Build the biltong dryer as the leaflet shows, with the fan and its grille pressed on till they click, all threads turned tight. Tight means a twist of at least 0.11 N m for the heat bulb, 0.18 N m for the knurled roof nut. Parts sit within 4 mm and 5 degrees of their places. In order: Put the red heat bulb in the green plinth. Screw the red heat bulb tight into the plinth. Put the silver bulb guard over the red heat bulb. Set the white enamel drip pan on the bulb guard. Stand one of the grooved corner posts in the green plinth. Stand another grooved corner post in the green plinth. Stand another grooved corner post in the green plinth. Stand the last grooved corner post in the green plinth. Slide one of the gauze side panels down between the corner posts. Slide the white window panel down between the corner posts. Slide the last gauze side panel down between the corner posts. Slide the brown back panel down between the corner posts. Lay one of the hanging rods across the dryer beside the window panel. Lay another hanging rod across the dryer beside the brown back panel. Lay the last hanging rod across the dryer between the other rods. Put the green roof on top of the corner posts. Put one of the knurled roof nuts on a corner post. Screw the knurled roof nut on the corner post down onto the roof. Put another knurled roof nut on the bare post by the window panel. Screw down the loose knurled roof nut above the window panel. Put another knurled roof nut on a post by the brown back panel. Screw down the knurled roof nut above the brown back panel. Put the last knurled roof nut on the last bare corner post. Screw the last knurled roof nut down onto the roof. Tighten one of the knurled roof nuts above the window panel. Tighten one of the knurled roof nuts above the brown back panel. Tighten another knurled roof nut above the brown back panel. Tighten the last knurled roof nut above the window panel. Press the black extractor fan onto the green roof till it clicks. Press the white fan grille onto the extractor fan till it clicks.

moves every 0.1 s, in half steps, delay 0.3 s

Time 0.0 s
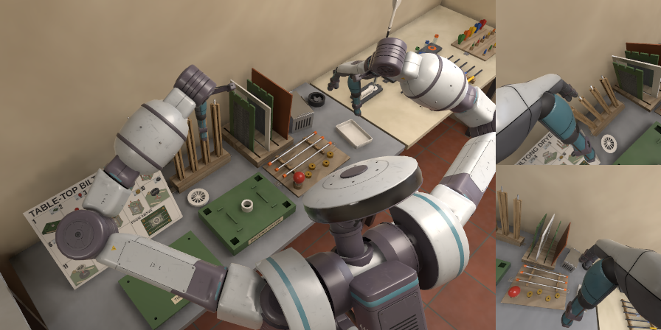C549 R579725520500600500456500590119t521486652i530630654m506630655e691728485 L459723490500600501544501410119t522514652i530370654m506370654e405717384

hold
R500498500 L500498500
R500490500e495500503 L500490500e500506508
R501480498e493496504 L501480498e503506513
R501472498e493488504 L501472498e505500512
R501466498e493478502 L502466499e508488510
R500458500e494470500 L502458501e508480510
R500450500e494462500 L500450500e508472508
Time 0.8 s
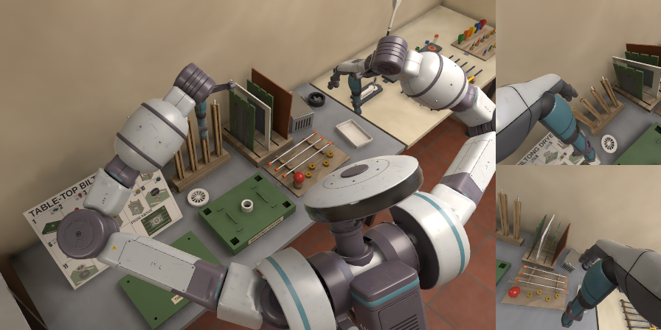C549 R579723520500600500456500590119t521486652i530630654m506630655e690728486 L459721490500600501544501410119t522514652i530370654m506370654e405718385

R500444500502500501500e491458502 L500444500e510468509
R500438500e489458503 L500438500e512464511
R500442500e491458504 L502442501e510464509
R500446500e491456502 L500446500e509464506
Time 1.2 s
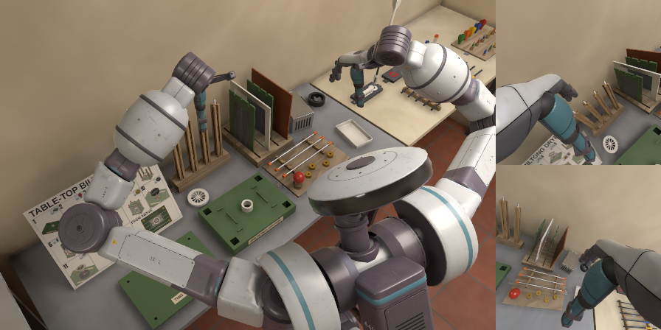C549 R579715520500600500456500590119t521486652i530630654m506630655e688722486 L459712490500600501544501410119t522514652i530370654m506370654e407714387

R500454500e496456499 L500452500502500501500e508464502
R500450500e494456500 L500448500e507462504
R500456500e496462501 L500456500e507468504
R500462500e496466499 L500464500e505470503
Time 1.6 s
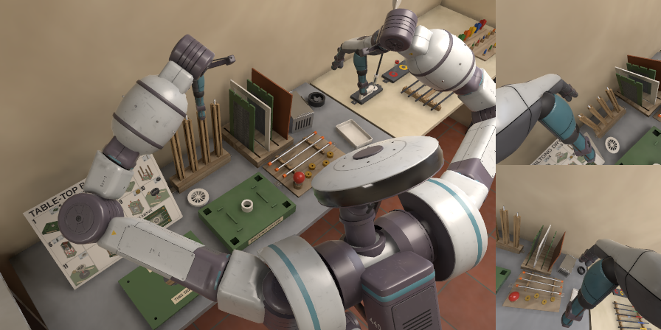C549 R579703520499600501456499590119t521486652i530630654m506630655e686713486 L459700490500600501544501410119t522514652i530370654m506370654e409706389

R500464500e499466498 L500464500e506470502
R500456500e496460499 L500456500e507464504
R500456500e496462499 L500456500e507464504
R500458500e499462498 L501460498e506464502
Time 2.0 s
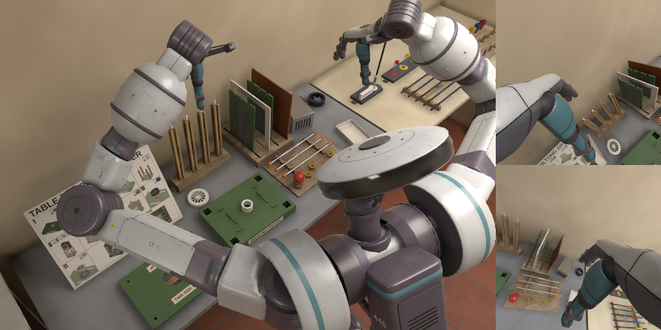C549 R579694520500600501456499590119t521486652i530630654m506630655e685705486 L459691490500600502544501410119t522514652i530370654m506370654e410700390

R500462500e499464496 L500462500e506466500
R501458498e499458496 L500456500e506462500
R501452498e499454496 L502450501e508458502
R501456498e500456494 L502456499e506462500
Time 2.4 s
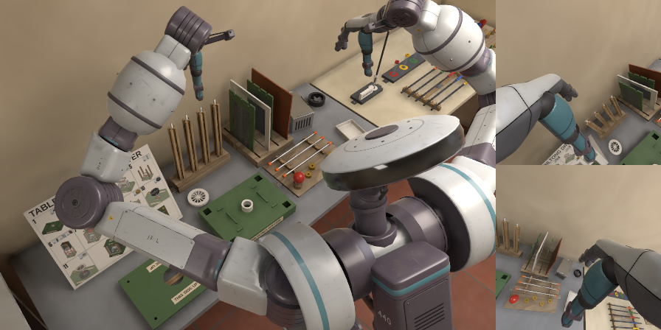C549 R579685520500600501456499590119t521486652i530630654m506630655e685697486 L459682490500600502544501410119t522514652i530370654m506370654e411693390

R501454498502500501500e502456494 L501456498e507460498
R500460500e502460492 L498460499501500502500e507462496
R500454500e500456492 L500454500e509460496
R500452500e503450490 L501452498e510454494
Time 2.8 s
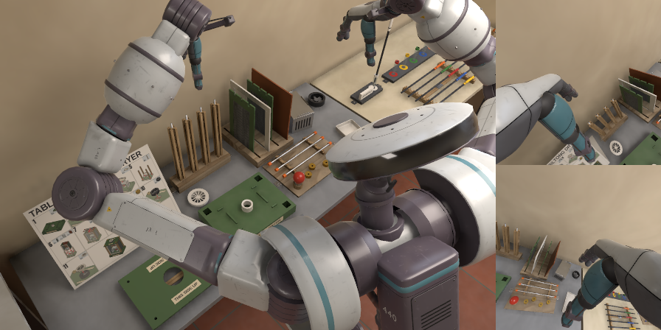C549 R579676520500600501456499590119t521486652i530630654m506630655e685689485 L459673490500600502544501410119t522514652i530370654m506370654e413685391

R500452500e503448488 L501450498e510454492
R501454498e504450486 L501454498e510456492
R501452498e504448486 L502452499e513454491
R501454498e504448485 L502454501e513454491
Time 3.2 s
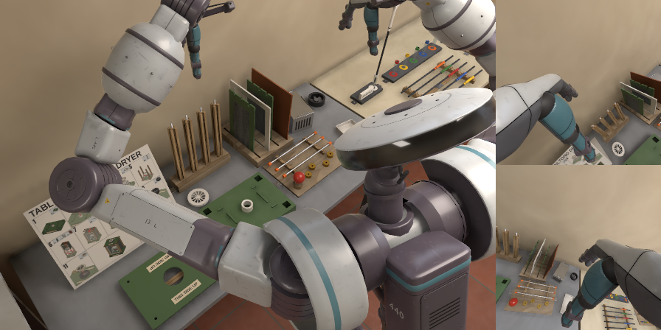C549 R579667520499600502456498590119t521486652i530630654m506630655e685679484 L459664490499600502544503410119t522514652i530370654m506370654e414676390

R500458500e504452485 L500458500e515458489
R500458500e503452482 L500458500e518458488
R500460500e504452478 L500462500e519460484
R499468502e507454475 L499470502e521464483
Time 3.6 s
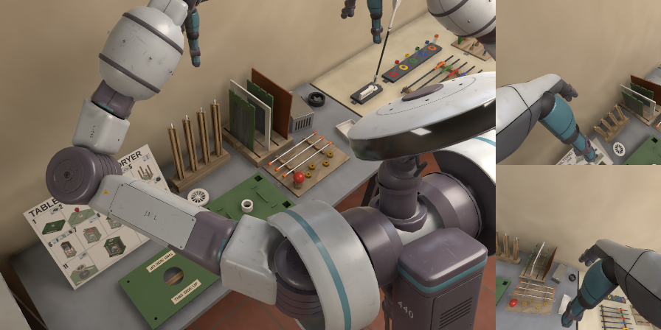C549 R580657519499600502456498590119t521486652i530630654m506630655e685669481 L459654489499600502544502410119t522514652i530370654m506370654e417667388

R499480502e506462477 L498482501498500499500e521472483
R499492504498500499500e502476484 L499492504e519488492
R498502506e498492493 L498504506498500499500e512504501
R498508508498500499500 L496510507e507514506
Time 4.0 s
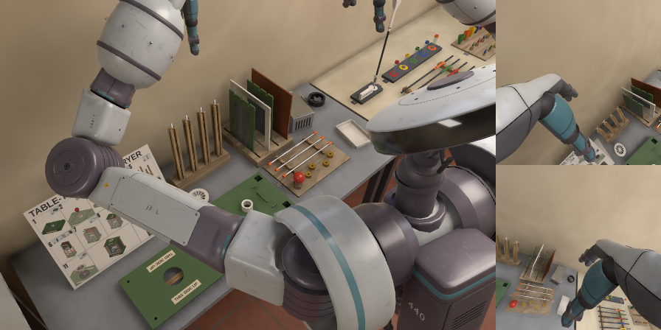C549 R579649519499600502456498590119t521486652i530630654m506630655e686659477 L459646489499600502544502410119t522514652i530370654m506370654e421659385

L497502505500500500500
hold
hold
hold
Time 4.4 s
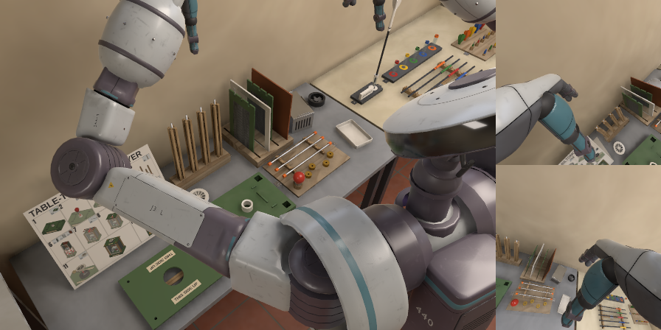C549 R579650520500600500456500590119t521486652i530630654m506630655e686657475 L459647490500600500544500410119t522514652i530370654m506370654e424659385

L503494497
R500498500
R498500499498502501500
R499500498495504503500
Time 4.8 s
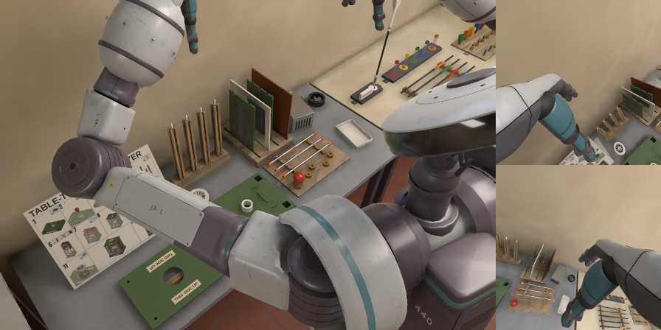C549 R579649520500600500456500590119t521486652i530630654m506630655e686656475 L459647490500600501544501410119t522514652i530370654m506370654e424659385

R501500496494506507500
R503502495492506508500
R504506493489508510500e512500493
R502508492484510512500e515498491
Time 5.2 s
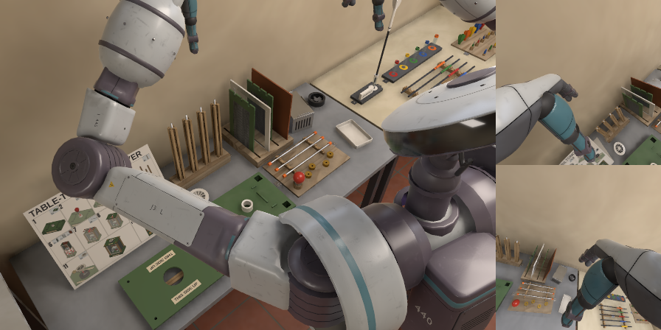C549 R579650520499600499458501591119t521486652i530630654m506630655e686656475 L459647491500600501544500410119t522514652i530370654m506370654e424659385

R502508492482514514500e517498490
R502508492479516515500e518500488
R503508490479518517500e520502487
R503508488474520520500e522502485
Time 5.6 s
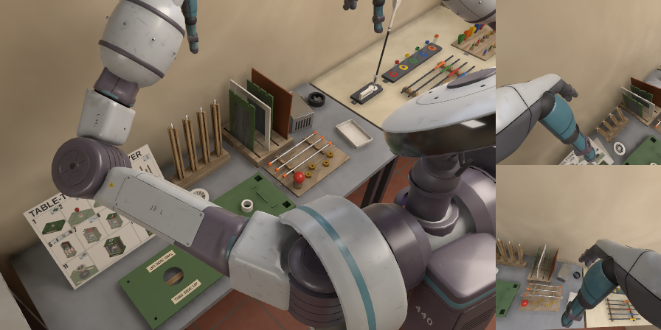C549 R579651519492599491462505593119t521486652i530630654m506630655e688657473 L459647490500600501544501410119t522514652i530370654m506370654e424659385

R503508488472522522500e522504485
R505504489469524523500e525502482
R504502486465526524500e526502480
R504502485460530525500e528502478
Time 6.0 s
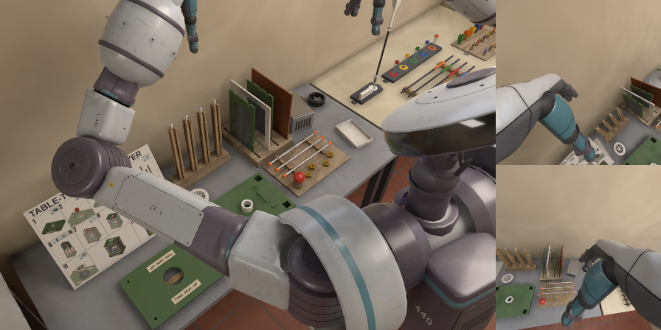C549 R579653516478595478473516595119t521486652i530630654m506630655e692657471 L459647490500600501544501410119t522514652i530370654m506370654e424659385

R502498484458532528500e529504477
R499494481453532529500e531504475
R495486478450532532500e532502473
R491480477446532533500e532502473
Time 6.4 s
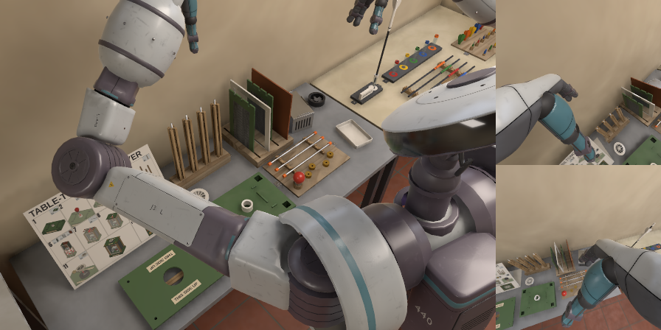C549 R578653513458582462486536592119t521486652i530630654m506630655e697657467 L459646490500600501544501410119t522514652i530370654m506370654e424658385

R486470474445530537500e530504473
R480460472444526539500e527504474
R475452469444520541500e525502476
R471444470443518543500e523502477
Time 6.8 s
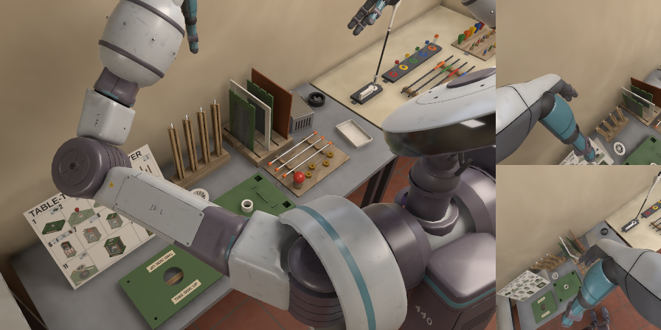C549 R576650508433555450495564577119t521486652i530630654m506630655e703658462 L459647490500600501544501410119t522514652i530370654m506370654e424659385

R468434471443516545500e520504480
R469428475442514547500e520504480
R473426483442514547500e520506480
R481422493440516546500e518504480
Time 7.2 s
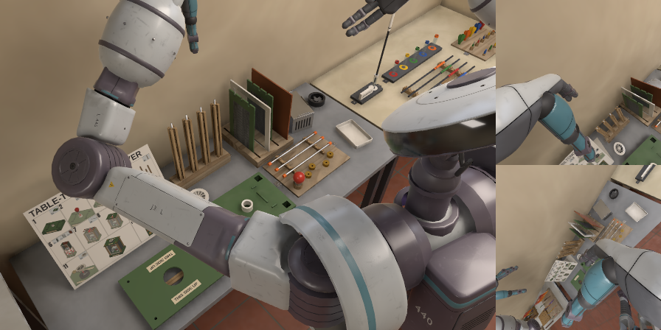C549 R571639502415512449484586548119t521486652i530630654m506630654e708659457 L459647490500600501544501410119t522514652i530370654m506370654e424659385

R490424506436518545500e518504480
R497432520433520544500e518504480
R504442534429522541500e518504480
R513454547426522539500e515502481
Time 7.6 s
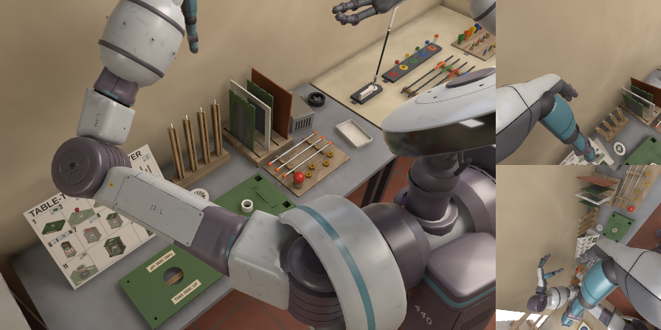C549 R565621499414466463459590514119t521486652i530630654m506630654e712659454 L459646490500600501544501410119t522514652i530370654m506370654e424658385

R520472559423524536500e518502478
R524492568419524533500e515504481
R528508574420526529500e516498479
R530536576417526524500e515498481
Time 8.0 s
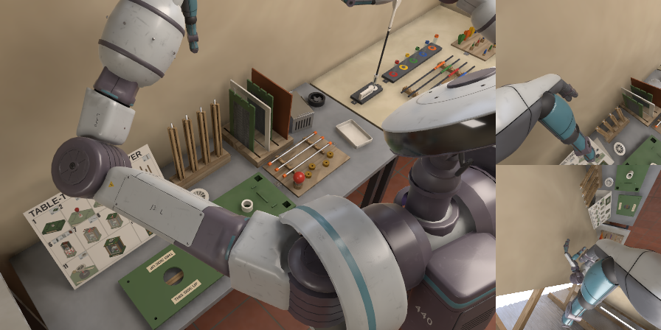C549 R566607506426433501434573481119t521486652i530630654m506630654e715660450 L459646490500600501544501410119t522514652i530370654m506370654e424658385

R533556573416526521500e516498479
R534578567414526519500
R540592560415526515500
R543612550415526509500
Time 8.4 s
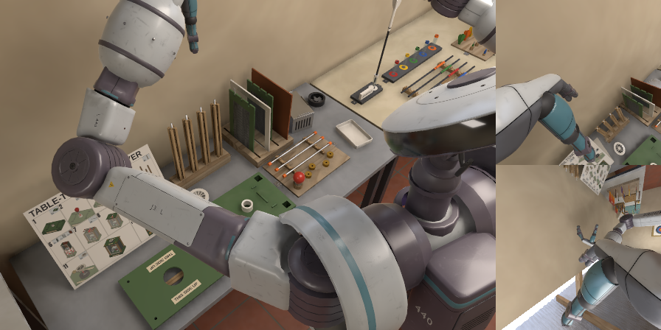C549 R572608523444435551417540461119t521486652i530630654m506630654e718660446 L459646490500600501544501410119t522514652i530370654m506370654e424658385

R551620542420528506500
R558624530422528505500
R563630519425526501500
R570624510430524500500
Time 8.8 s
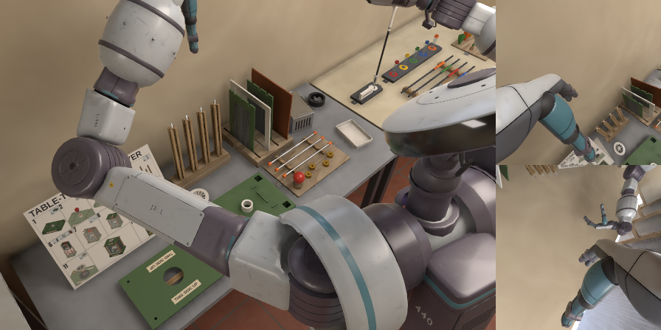C549 R581628538462473589407506463119t521486652i530630654m506630654e721659442 L459647490500600501544501410119t522514652i530370654m506370654e424659385

R576618503435524497500
R582612496439524496500
R582600488441522497500
R579592481445520498500
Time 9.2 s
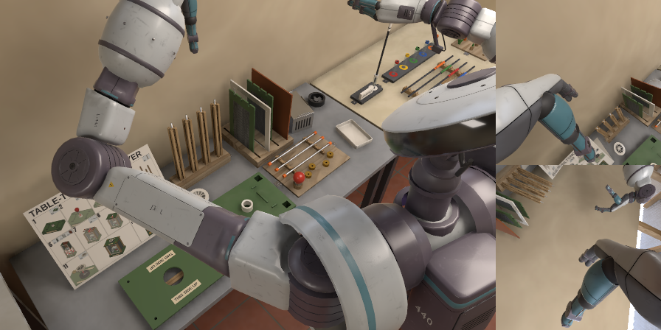C549 R594656543480522596402490482119t521486652i530630654m506630654e725656435 L459646490500600501544501410119t522514652i530370654m506370654e424658385

R578582477447518498500e516472469 Le499500502
R574574470451518498500
R572568463449516499500
R569554458452514500500
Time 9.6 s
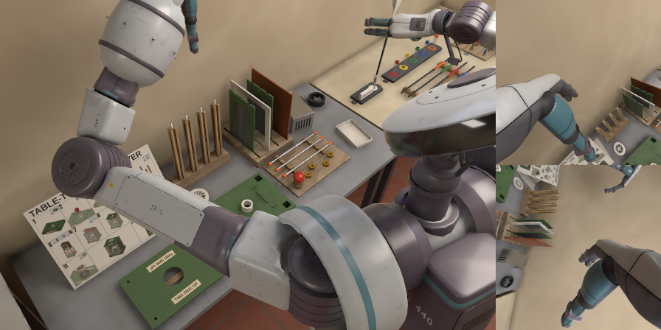C549 R611679541494559581401488502119t521486652i530630654m506630654e729653428 L459646490500600501544501410119t522514652i530370654m506370654e424658385

R556544459458512502500
R551538455461512500500e508472475
R545532456463510501500e506468479
R540522459465510501500
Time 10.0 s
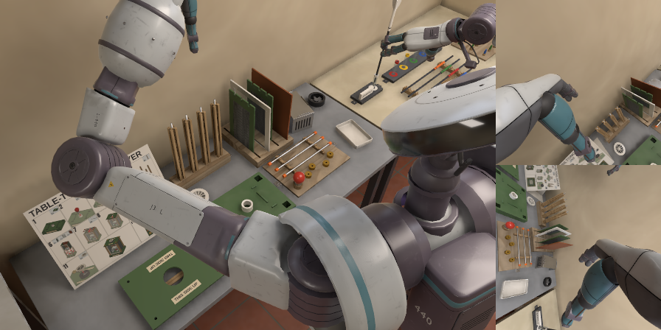C549 R626693533502582558402491516119t521486652i530630654m506630654e732647422 L459646490500600501544501410119t522514652i530370654m506370654e424658385

R533518459468508504500
R529514460470508505500
R526510463472506503500e501476488
R523506467477506502500
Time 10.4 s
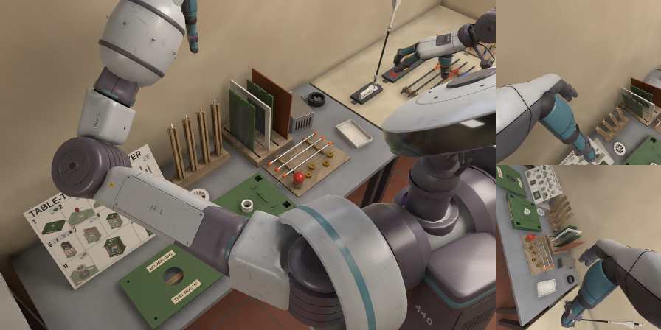C549 R635700524504593537403495524119t521486652i530630654m506630654e734641417 L459646490500600501544501410119t522514652i530370654m506370654e424659385

R518502470479504503500
R515500475481504503500
R512500478482502504500e499488496
R511500482487502503500
